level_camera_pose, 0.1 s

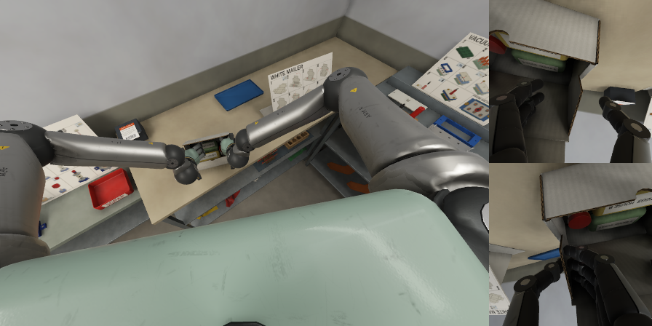R -75 637 459, -23 62 75, -97 -10 -21, 0, tips 0 -14 144, 23 -2 143, 0 1 144, -23 5 145. L -256 640 397, -27 62 74, -91 10 -41, 87, tips 0 55 145, 23 -50 147, 0 -49 147, -23 -63 143. Base. Head -11 62. Camera 770, 0 88 47, 100 0 0
R481659365477562575403490479000t500500500i500500500m500500500r500500500 L436660349473562574409510459087t500500500i500500500m500500500r500500500 B500500500 E500500

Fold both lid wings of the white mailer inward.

R481660365477562575403490479000t500514495i500491495m500489494r500495499 L436660349473562574410510459108t500510500i500488500m500488500r500487499
